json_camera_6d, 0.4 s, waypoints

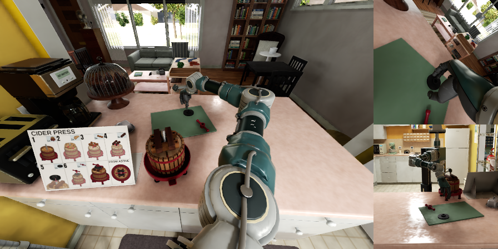R -13 -133 829, 0 75 66, -39 -60 70, 43, tips 15 17 124, 23 76 126, 7 76 125, -10 41 66, -21 39 59. Base. Head -61 41. Camera 591, 0 -75 -66
{"arm": {"position": [-0.013, -0.133, 0.829], "rotation": [-0.920, 0.261, -0.294, -0.393, -0.602, 0.695], "gripper": 0.043, "thumb": [0.015, 0.017, 0.124], "index": [0.023, 0.076, 0.126], "middle": [0.007, 0.076, 0.125], "ring": [-0.010, 0.041, 0.066], "little": [-0.021, 0.039, 0.059]}, "base": [0.000, 0.000, 0.000], "head": [-1.059, 0.723]}

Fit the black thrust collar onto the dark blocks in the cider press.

{"arm": {"position": [0.013, -0.137, 0.935], "rotation": [-0.999, 0.040, -0.027, -0.046, -0.662, 0.748], "gripper": 0.043, "thumb": [0.015, 0.017, 0.124], "index": [0.023, 0.076, 0.126], "middle": [0.007, 0.076, 0.125], "ring": [-0.010, 0.041, 0.065], "little": [-0.021, 0.039, 0.059]}, "base": [0.000, 0.000, 0.000], "head": [-1.058, 0.723]}
